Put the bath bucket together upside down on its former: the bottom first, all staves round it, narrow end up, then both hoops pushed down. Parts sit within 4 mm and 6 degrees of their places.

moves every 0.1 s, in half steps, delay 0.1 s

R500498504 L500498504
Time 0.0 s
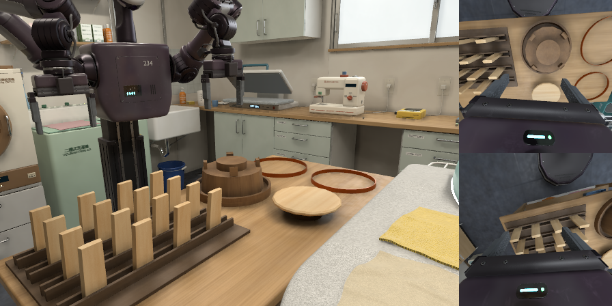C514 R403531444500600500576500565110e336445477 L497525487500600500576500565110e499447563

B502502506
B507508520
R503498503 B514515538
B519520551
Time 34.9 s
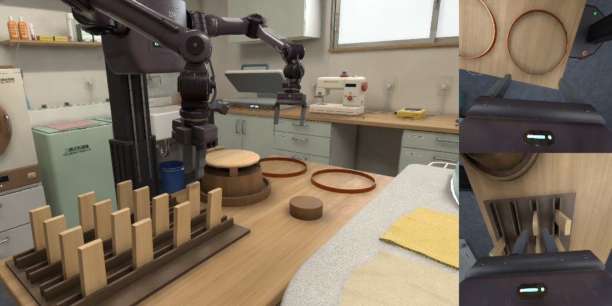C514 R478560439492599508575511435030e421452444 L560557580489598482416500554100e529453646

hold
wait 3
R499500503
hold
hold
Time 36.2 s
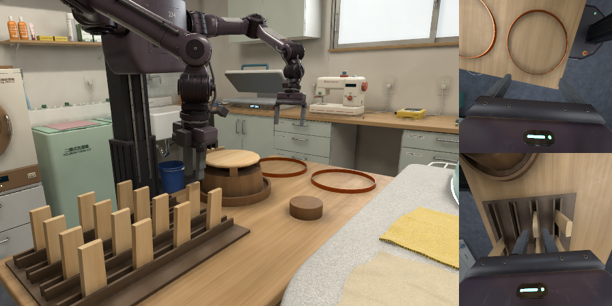C514 R478563440492599507575510435030e421453445 L560557580489598482416500554100e529453646

R494518502
R496510501
R496504500
Re504510499
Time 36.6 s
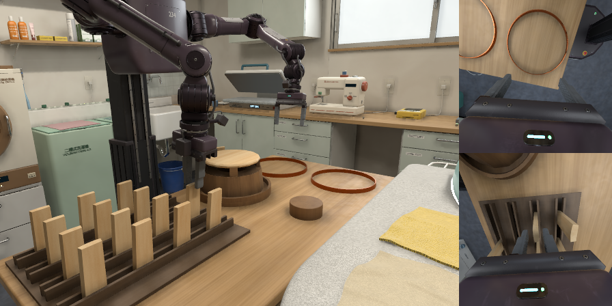C514 R478568440491599507575511435030e422455445 L560557580489598482416500554100e529453646

hold
R498498501
R498498501500500500470
R498500501
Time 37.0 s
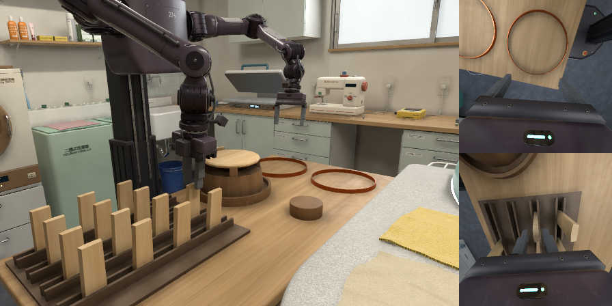C514 R477568440491599507575511435030e422456445 L560557580489598482416500554100e529453646

hold
hold
hold
hold
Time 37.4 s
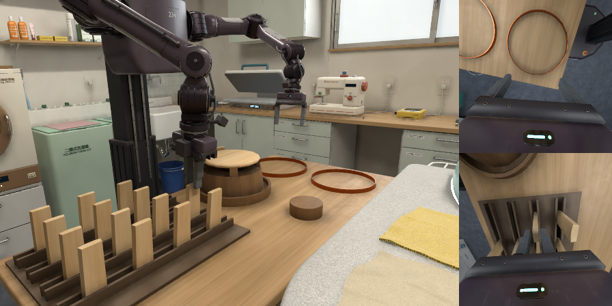C514 R477568440491599507575511435013e422456445 L560557580489598482416500554100e529453646

hold
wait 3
R498468501
R496438506
R490436530500506500500
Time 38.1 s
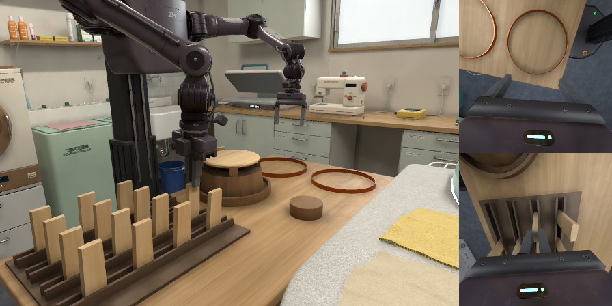C514 R478566440491599507575511435011e421455445 L561557580489598482416500554100e529453646

R482452560500512500500
R475472591500518500500
R472490611500522500500
R471500618500522500500
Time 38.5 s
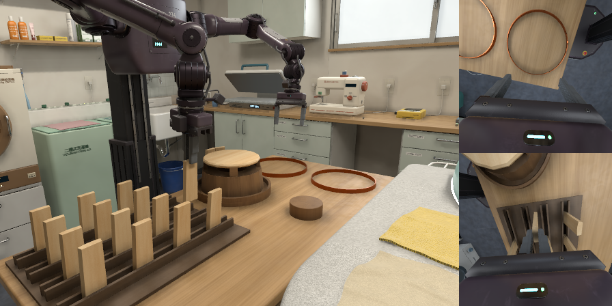C514 R474555452493599507570511429011e414450443 L560557580489598482416500554100e529453646

R469500619502522499500
R469500619503524501500
R471498618500524500500e528510506
R478500620500524500500e544510509
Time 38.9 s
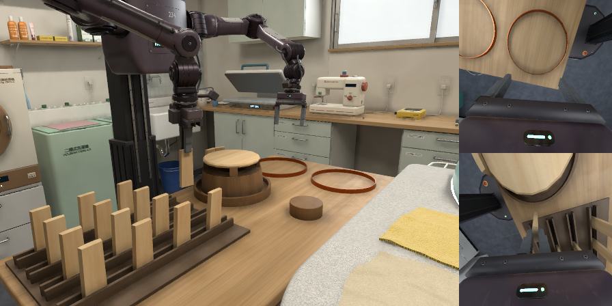C514 R468555478494599509556511418011e413453443 L560557580489598482416500554100e529453646

R489498622502524499500e561518515
R502498621503524501500e581522527
R516498618500524500500e597524540
R535500613500524500500e604524552
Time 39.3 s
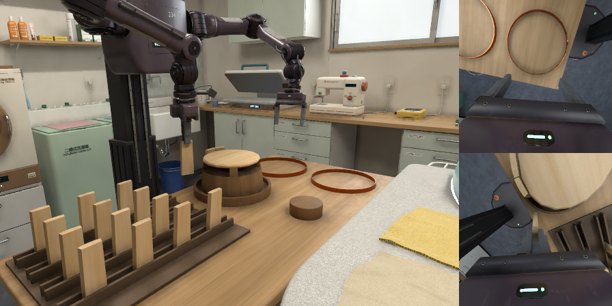C514 R466555505496599510540511409011e426457446 L560557580489598482416500554100e529453646

R552500607500524500500e601524562
R572498592500524500500e594520571
R586500574501524497500e579512571
R595508536501522497500
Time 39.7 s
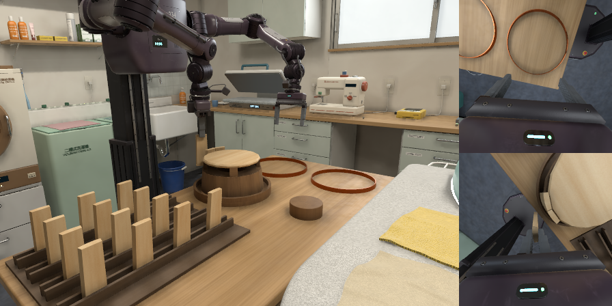C514 R478555529497599510523510403011e449462460 L561557581489598482416500554100e529453646

R594516500502520499500
R568518476502514499500
R539514468499506498500
R515508477499502498500
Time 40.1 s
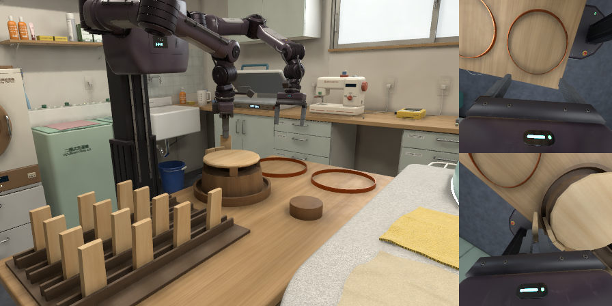C514 R498558532498599511508511401011e457464469 L561557581489598482416500554100e529453646

hold
R497498499
hold
hold
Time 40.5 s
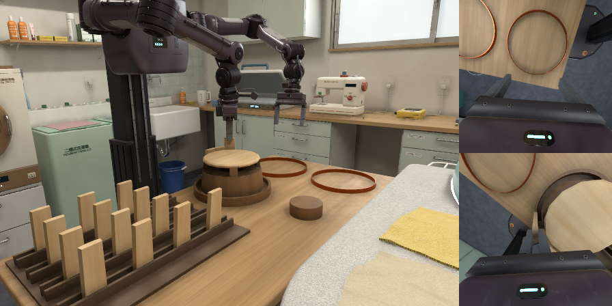C514 R500559529499599511508511401011e457464468 L560557580489598482416500554100e529453646

hold
hold
R495498498
hold
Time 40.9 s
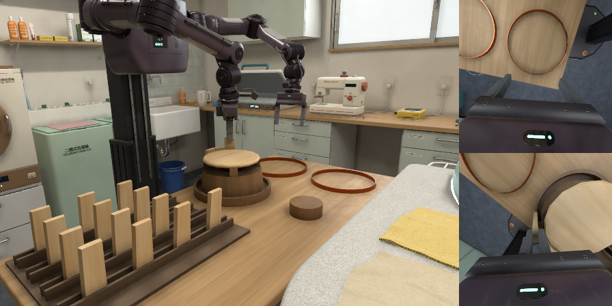C514 R500559529499599511508511401011e457464468 L561557580489598482416500554100e529453646

hold
hold
R501506491
R502514482501500502500
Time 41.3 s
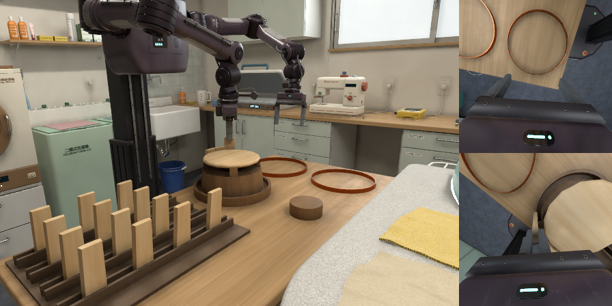C514 R500559529499599511508511401011e456464468 L561557580489598482416500554100e529453646

R499520485
R495524493
R495520498
R496512500
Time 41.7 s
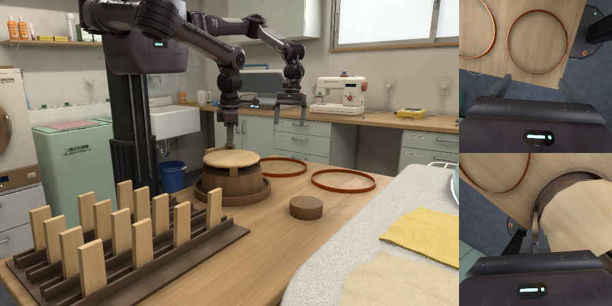C514 R500564526498599511508511401011e456466468 L561557580489598482416500554100e529453646

R496508500
R496506500500500500510
R497502499500500500508
hold
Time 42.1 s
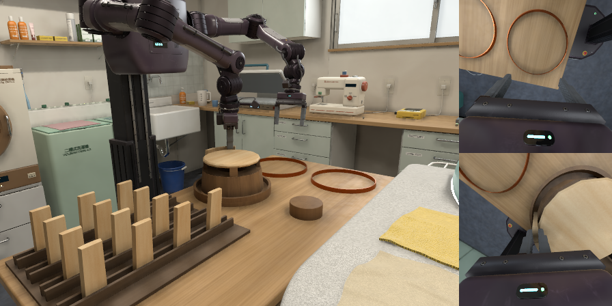C514 R500566526498599511508511401011e456467468 L561557580489598482416500554100e529453646

hold
hold
hold
hold
hold
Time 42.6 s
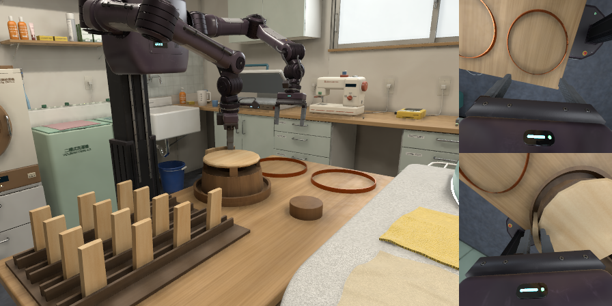C514 R500566526498599511508511401019e456467468 L561557580489598482416500554100e529453646

hold
R496476495
R495454482499498498511
R494458445499488498500
R491474405500478500500
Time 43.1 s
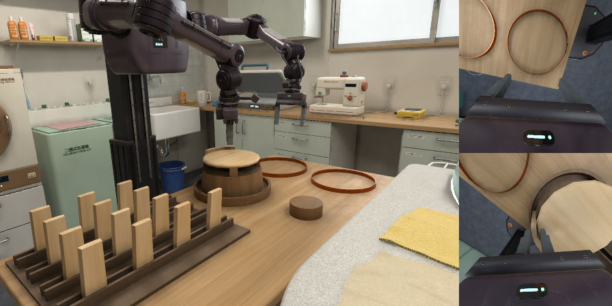C514 R500561524498599511508511401019e455464466 L561557581489598482416500554100e529453646

R489484382501474502500
R488490378500474500500
R488492380500472500500
R486494381500472500500
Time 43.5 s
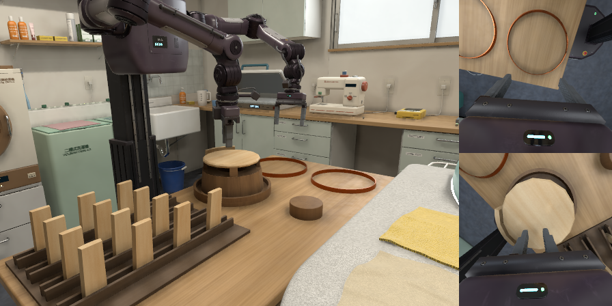C514 R498557497496599510529511405030e444458456 L560557580489598482416500554100e529453646

R488498380500472500500e468476478
R488500378500472500500e475480484
R488500378500472500500e480488488
R488504378499472498500e490490495
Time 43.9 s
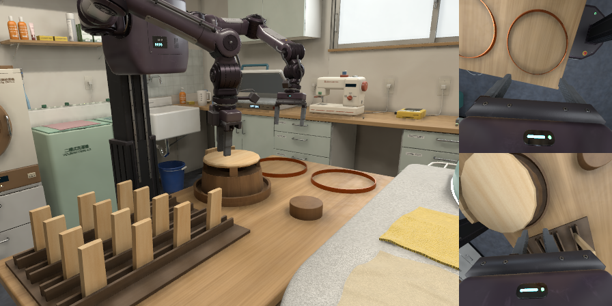C514 R496557470494599510549511413030e436453451 L561557581489598482416500554100e529453646

R488508378499472498500
R488508380500472500500
R490508384500474500500e516522509
R491508392499474498500
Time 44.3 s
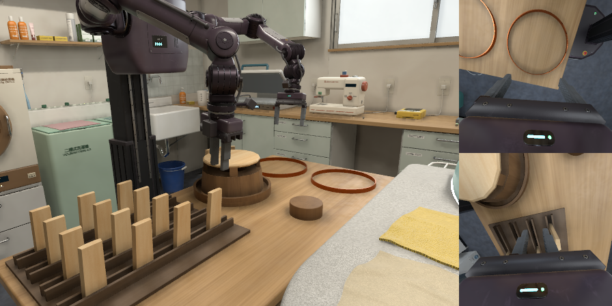C514 R494558443493599508566511426030e434451450 L560557580489598482416500554100e529453646

R488508419497480499500
R492502445497486499500
R494500474
hold
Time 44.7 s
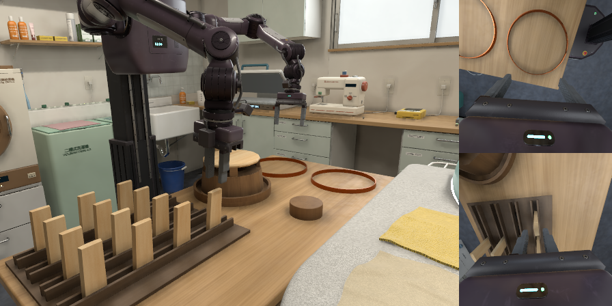C514 R493560427492599507575511435030e437455451 L560557580489598482416500554100e529453646

R496500501
hold
hold
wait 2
R495500504
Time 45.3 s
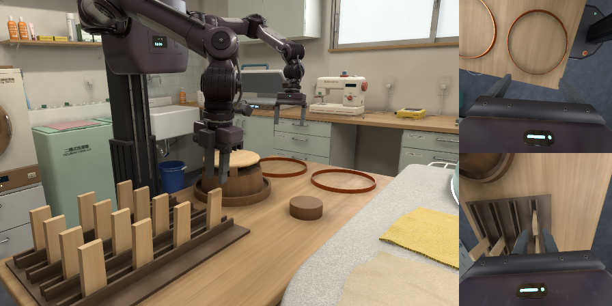C514 R493560427492599507575510435030e437455451 L561557580489598482416500554100e529453646

hold
hold
hold
R496516500
R494532502
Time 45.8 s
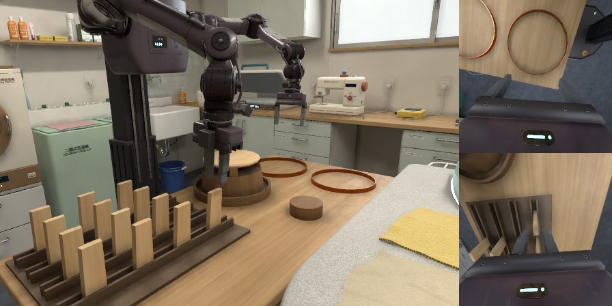C514 R492560427492599507575510435030e437455451 L560557580489598482416500554100e529453646

R493532503
R494524502
R496514501500498500500
R494508502
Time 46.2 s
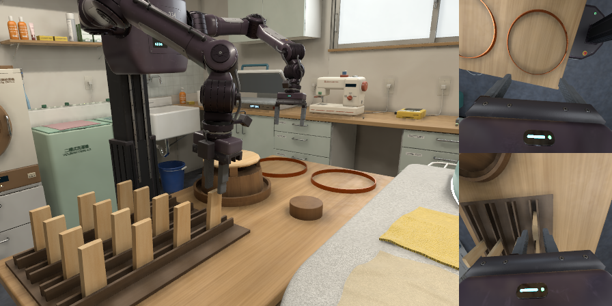C514 R492567427492599507575510435030e438459452 L561557580489598482416500554100e529453646

R496502501500500500500
hold
hold
R496498500500500500470
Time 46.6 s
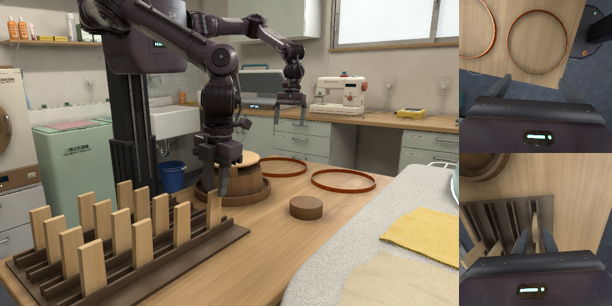C514 R492568427492599507576511436030e439460453 L560557580489598482416500554100e529453646

hold
hold
hold
hold
hold
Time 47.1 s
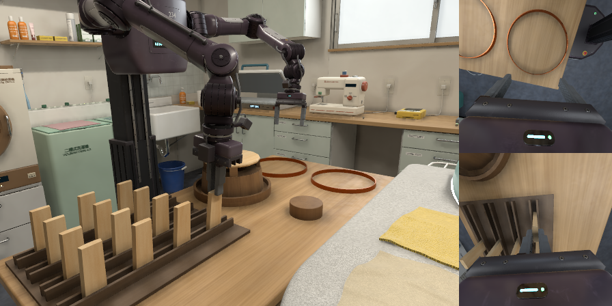C514 R492568427492599507576511436011e439460453 L561557580489598482416500554100e529453646

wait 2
R496468501
R500440506500502500500
R517436528500510500500
R538452554500516500500
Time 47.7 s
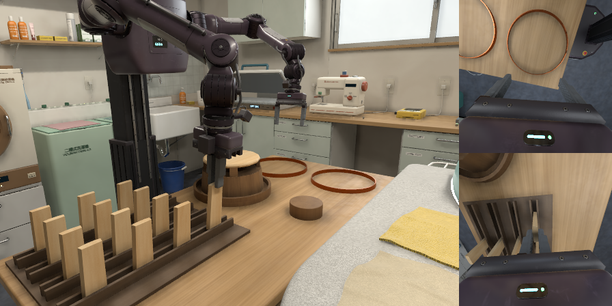C514 R492561427492599507575511435011e437456451 L561557580489598482416500554100e529453646

R559474576500524500500
R576490591500530500500
R580498598500530500500
R579500600500530500500
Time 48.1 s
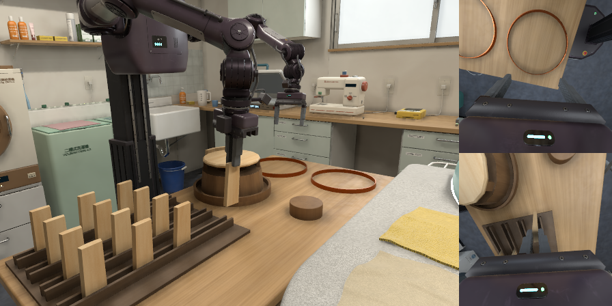C514 R505555443493599508563510423011e443454456 L560557580489598482416500554100e529453646

R577498599502532499500
R574498598502532499500
R572498599499532498500
R567500603499530498500
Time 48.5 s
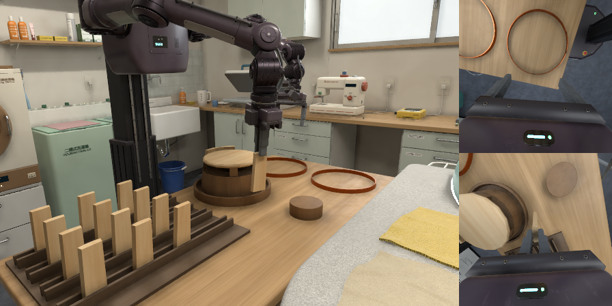C514 R524555465495599510542511410011e457459468 L561557580489598482416500554100e529453646

R557498609499530498500
R545498616500532500500
R533498618500532500500
R516498620499532498500
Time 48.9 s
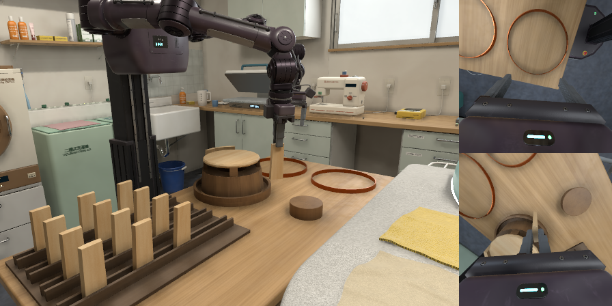C514 R538555489497599511519511402011e468463485 L561557581489598482416500554100e529453646

R492496619499532498500e508498514
R465498616500532500500
R443500608502532499500
R426504593502532499500e486506469
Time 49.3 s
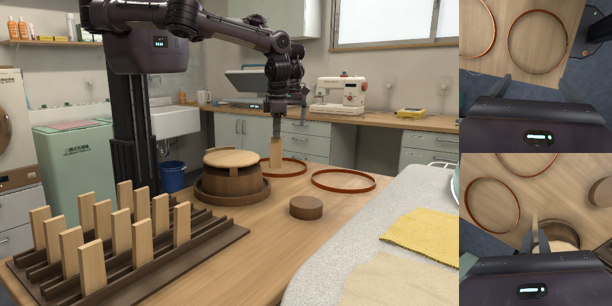C514 R538555516500600510495510401011e469463489 L561557581489598482416500554100e529453646

R404512552500528500500e478504453
R393516511501524502500
R409516492503518501500
R438510490503510501500
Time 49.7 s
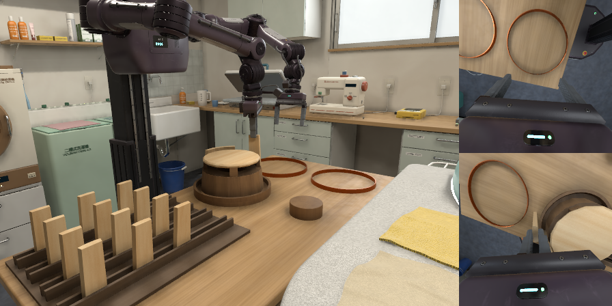C514 R518557529503599510474510404011e462465476 L561557581489598482416500554100e529453646

R468506495501504502500
hold
hold
R497498499
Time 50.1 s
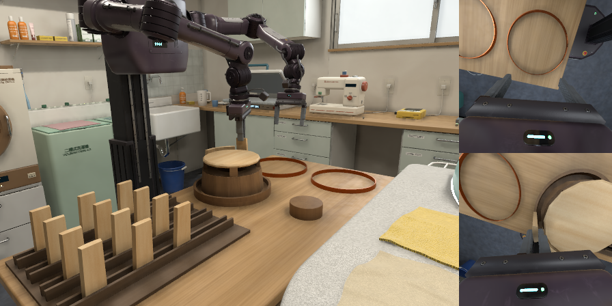C514 R510559527503599510469511406011e458467471 L560557580489598482416500554100e529453646

R496498495
R493504488
R491512482
R491520487
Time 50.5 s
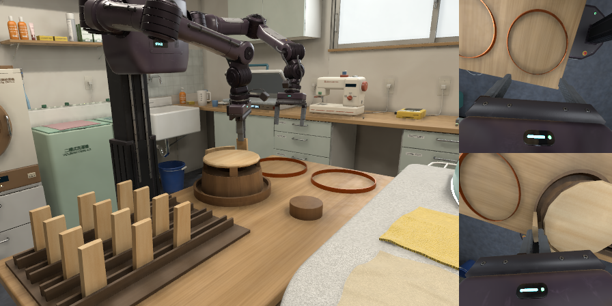C514 R510560526503599510469511406011e458467470 L561557581489598482416500554100e529453646

R493524494
R495520498
R494514500
R496508500
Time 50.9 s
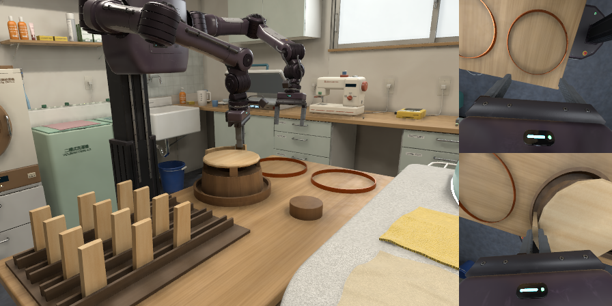C514 R509564524503599510469511406011e457470470 L561557580489598482416500554100e529453646

R496506500500500500510
R496502500500500500508
hold
hold
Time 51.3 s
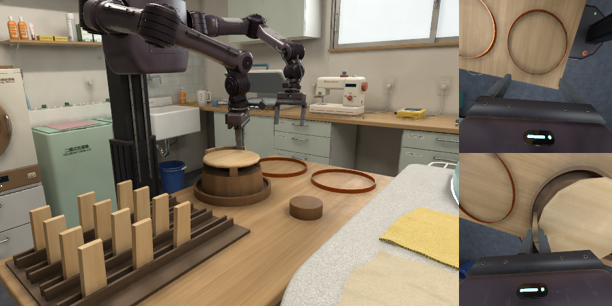C514 R509566525503599510469511406011e457471470 L560557580489598482416500554100e529453646

R497498499
hold
hold
hold
hold
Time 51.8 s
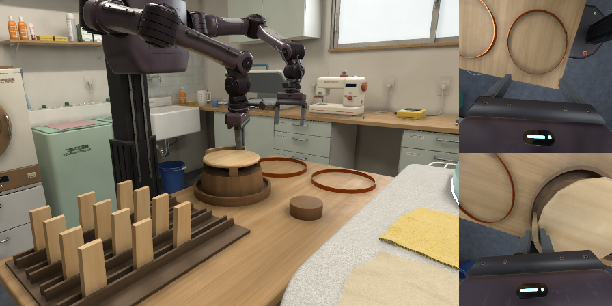C514 R509566524503599510469511406019e457471470 L561557580489598482416500554100e529453646

hold
hold
R497498499
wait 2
R493472494
R485448482500496500511
R453456451500480500500
R422478421500466500500
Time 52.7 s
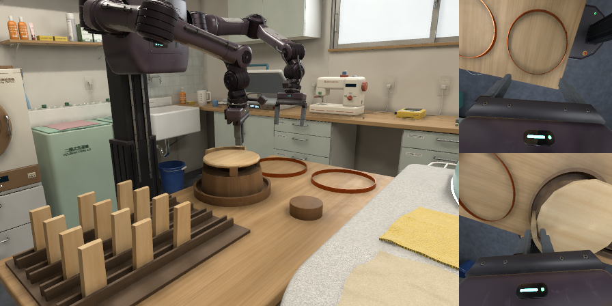C514 R509562523503599510469511405019e455467467 L561557581489598482416500554100e529453646

R408488405500462500500
R405492404500460500500
R406494406500458500500e408470445
R408494405500458500500
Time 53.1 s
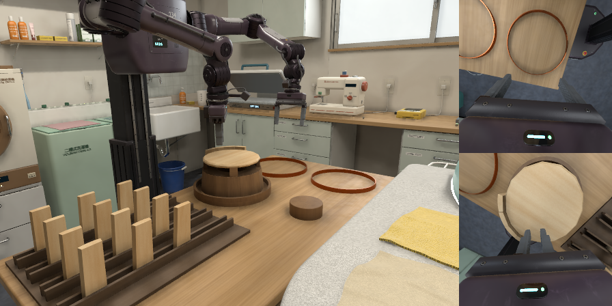C514 R490557503500599510498510401026e437462451 L560557580489598482416500554100e529453646

R408496407500458500500
R406500406501458502500
R405502404501460502500
R407506403498460501500
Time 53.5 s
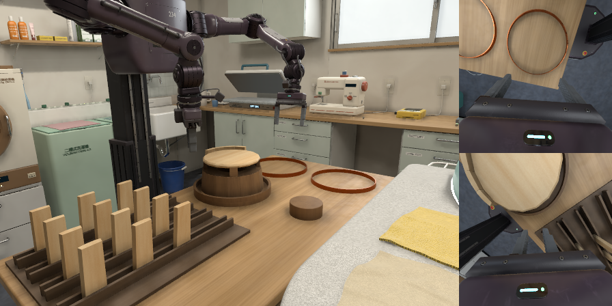C514 R472556485498599510526510404030e412457442 L561557581489598482416500554100e529453646

R407508403498458501500
R408510405500458500500
R408510407500460500500e411494515
R412510412500462500500
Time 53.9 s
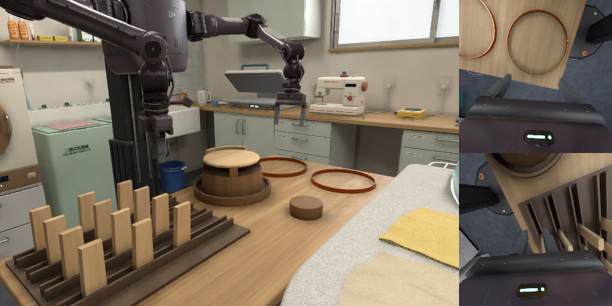C514 R449558460494599509557510419030e388455442 L560557580489598482416500554100e529453646

R433506432500470500500
R454504453498478501500
R478502476498488501500
hold
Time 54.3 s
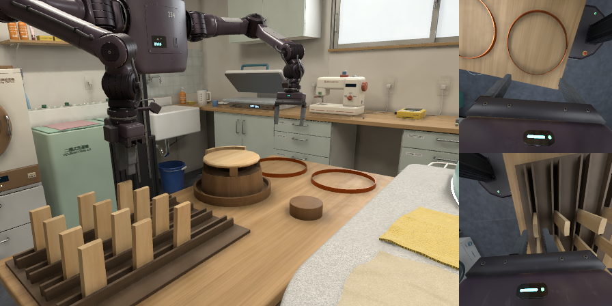C514 R434560445493599507575510434030e374456446 L560557580489598482416500554100e529453646

hold
hold
hold
hold
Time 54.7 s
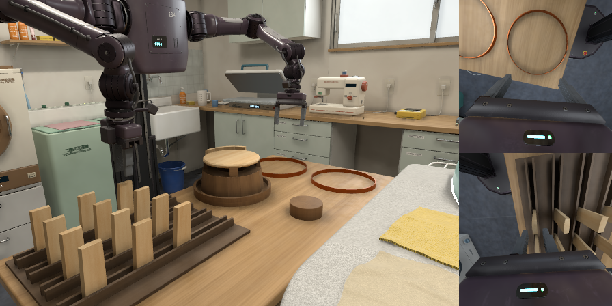C514 R433560444492599507575510435030e374456446 L560557580489598482416500554100e529453646

hold
R501498502
hold
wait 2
R495518504
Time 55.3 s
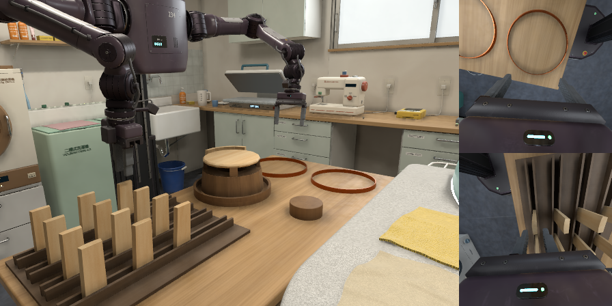C514 R434560444492599507575510435030e374456446 L560557580489598482416500554100e529453646

R494534507
R494534507
R496526506
R495516504501500502500
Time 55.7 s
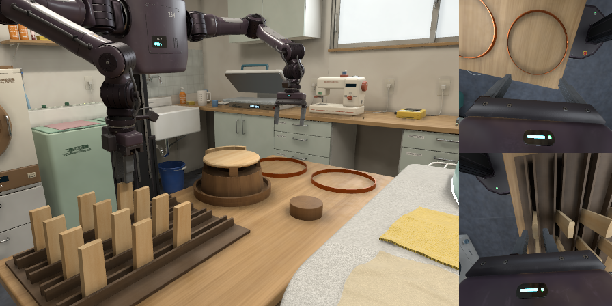C514 R433565445492599507575510435030e376457445 L560557580489598482416500554100e529453646

R499506503
hold
R498500501
R498500501499500498470
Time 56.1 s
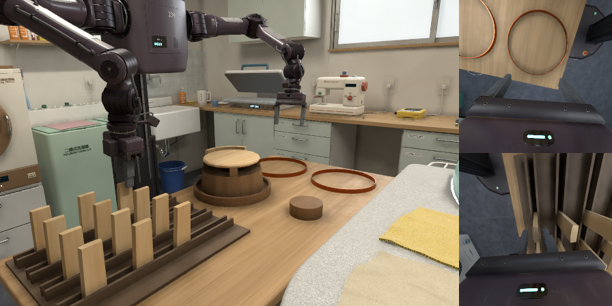C514 R433568445491599507575511435030e378457445 L560557580489598482416500554100e529453646

hold
hold
hold
hold
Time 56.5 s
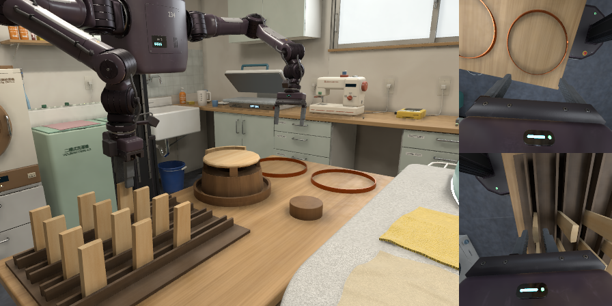C514 R433568445492599507575511435030e377457445 L560557580489598482416500554100e529453646

hold
hold
hold
R498468501
R500438506500502500500
